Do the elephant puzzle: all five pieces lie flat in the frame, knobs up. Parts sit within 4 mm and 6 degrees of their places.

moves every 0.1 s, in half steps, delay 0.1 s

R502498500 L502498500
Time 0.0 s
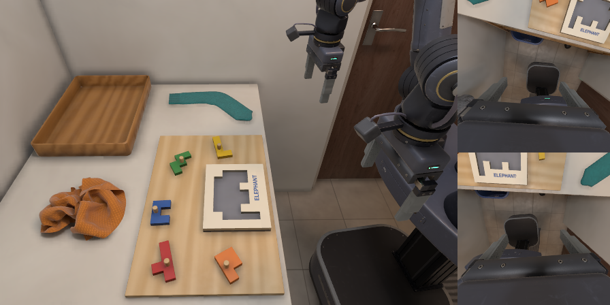C544 R556616429500600500485500599110e623541467 L566609337500600500485500599110e642540318

B502499496
B507495485
B514490471
B521485457
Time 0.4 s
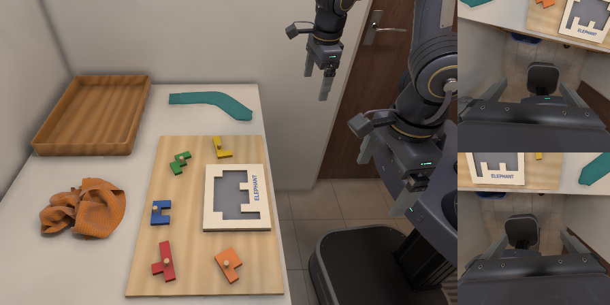C544 R556616433500600500487500599110e623541468 L563609340500600500488500599110e639540319

B527481445
B531476434
B533474428
B535472424
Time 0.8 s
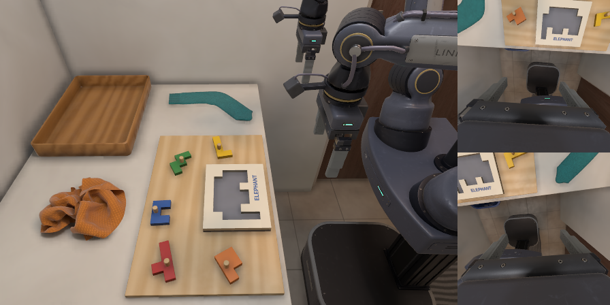C544 R551616457500600500504500600110e623541479 L543609365500600500504500600110e617540329

B535474426
B534474428
B531476433
B526480444
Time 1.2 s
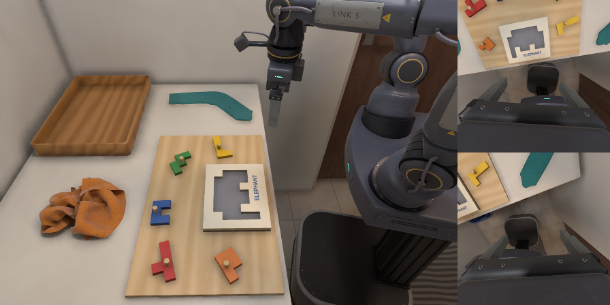C544 R551616489500600500525500597110e627541495 L524609400500600500525500597110e588540350

B521485454
B514490470
B507495485
hold
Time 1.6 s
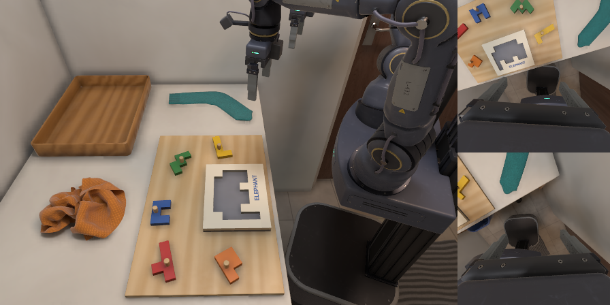C544 R555616506500600500536500593110e632541504 L517609421500600500536500593110e573540366

hold
hold
hold
hold
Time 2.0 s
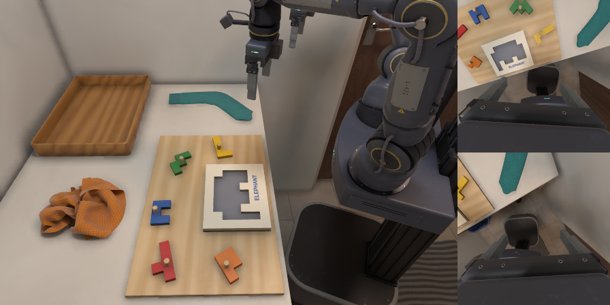C544 R555616506500600500537500593110e632541505 L517609421500600500537500593110e573540367

hold
hold
L498510502500498500460
L493524505500494500460
L484546509500486500460
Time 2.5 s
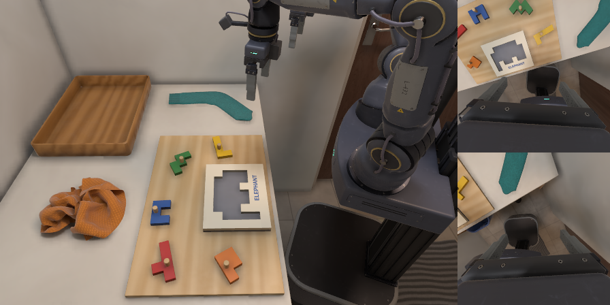C544 R555616506500600500537500593110e632541505 L516610422500600500536500593110e572540367

L477566513500480500500
L467584522500474500460
L462596527500470502460
L457604528500466502460
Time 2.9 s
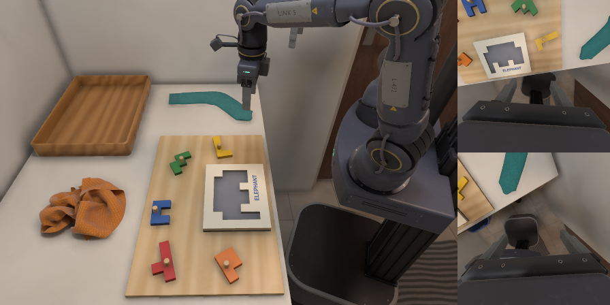C544 R555616506500600500537500593110e632541505 L511625425501600500521500598062e566541373

L455602527502466502473
L453602529502464500500
L455600529502464500500
L455602529500466502500
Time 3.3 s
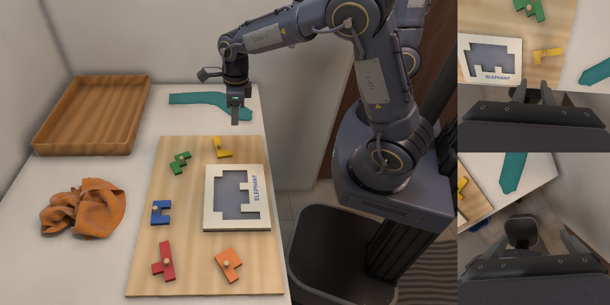C544 R555616506500600500537500593110e632541505 L501647432501600500496500600028e553547386

L457600528500468502500
L462590523502472502500
L470580518502476502500
L481554512502484502500
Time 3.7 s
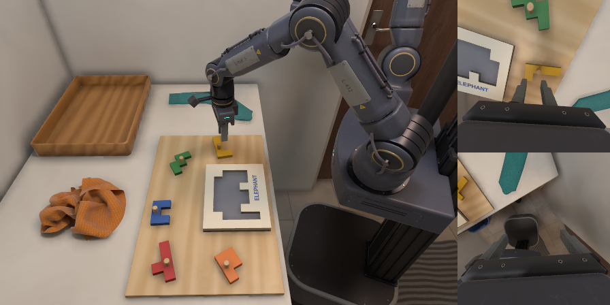C544 R555616506500600500537500593110e632541505 L492667437500600500474501596028e541558398

L488532508500490500500
L495514503
hold
hold
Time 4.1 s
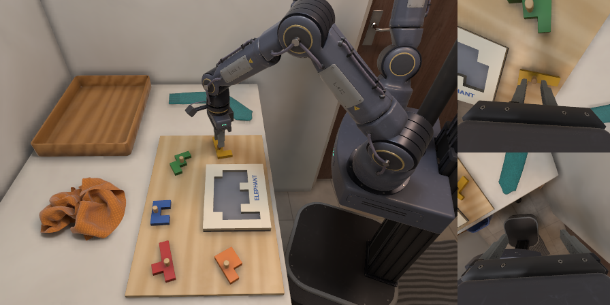C544 R555616506500600500537500593110e632541505 L490674439501600499467501595028e537564403

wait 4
L502496498
hold
hold
hold
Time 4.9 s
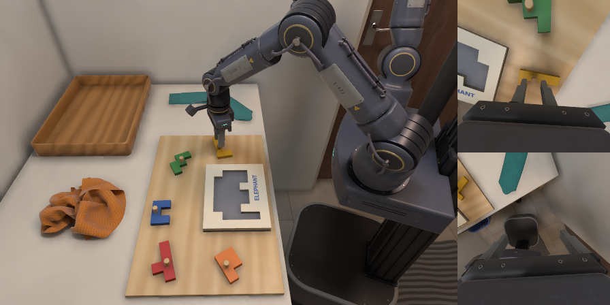C544 R555616506500600500537500593110e632541505 L490674439500600500468501595028e537563403

L500514498502500500500
L498530500
L500532500
L500524500
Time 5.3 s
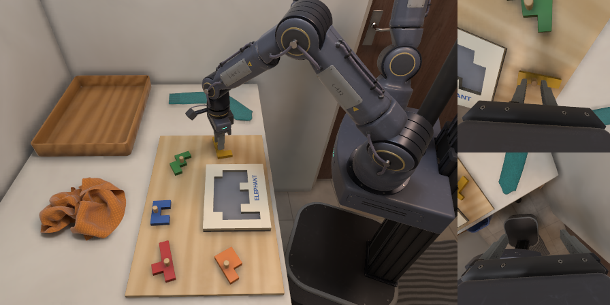C544 R555616506500600500537500593110e632541505 L490678439500600500468500595028e536565403

hold
hold
hold
L502500498500500502471
hold
